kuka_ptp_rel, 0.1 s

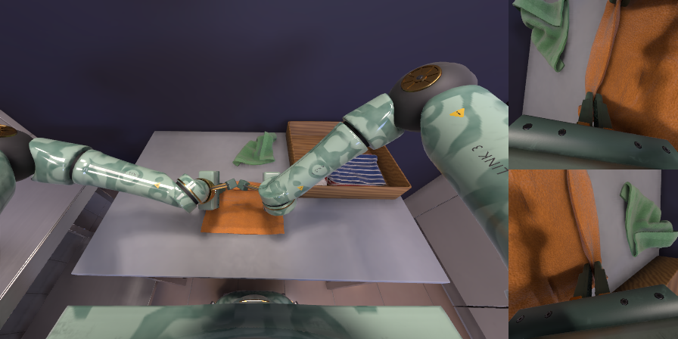R joints 106 5 -137 112 -162 73 22, 466 -47 825, 58 3 -82, 82 0 58, 7. L joints 92 36 -123 120 39 -68 40, 470 115 826, 57 -20 -80, -81 0 -58, 4. Torso joints 308. Base. Head 0 52. Camera 153 0 1336, 62 0 -79, 0 -100 0

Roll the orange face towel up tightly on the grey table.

R: PTP_REL {A1 0.08, A2 -0.04, A3 0.05, A4 0.37, A5 -0.12, A6 0.26, A7 0.14}
R: GRIP(11.8)
L: PTP_REL {A1 0.44, A2 0.06, A3 -0.06, A4 0.09, A5 0.86, A6 0.50, A7 -0.52}
L: GRIP(19.4)
